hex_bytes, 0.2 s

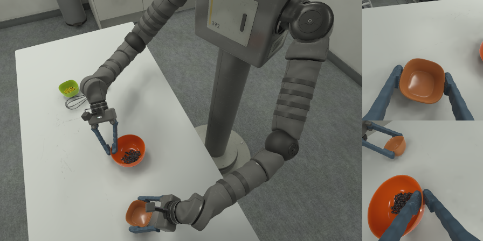R -272 832 453, 24 66 -71, -97 21 -13, 3. L -145 850 221, -75 65 14, 18 0 98, 85. Camera 883, 0 81 58, 100 0 0

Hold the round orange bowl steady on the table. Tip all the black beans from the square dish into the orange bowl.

800800800800800800A80800800800800800800003
